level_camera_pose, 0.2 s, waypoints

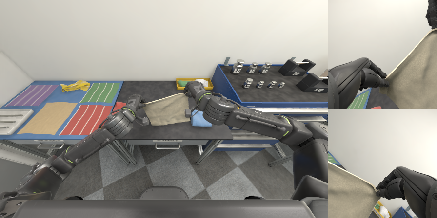R 104 341 383, -15 80 58, -20 -60 78, 0, tips 12 33 105, 19 41 105, 7 44 107, -9 36 47, -19 35 43. L -99 398 367, 25 80 55, 5 55 -83, 0, tips 14 -32 106, 21 -43 106, 2 -40 105, -9 -36 47, -18 -35 43. Base. Head 0 50. Camera 1448, 0 77 64, 100 0 0
R526585346485580558480440578000t500500500i500500500m500500500r500500500l500500500 L475599342525580555505555417000t500500500i500500500m500500500r500500500l500500500 B500500500 E500500

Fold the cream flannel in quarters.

R526589344485581556479442579000t503518493i498491496m497490495r500499500 L474597342520581555494557418000t501478492i497510496m503507495l501501500 E501500
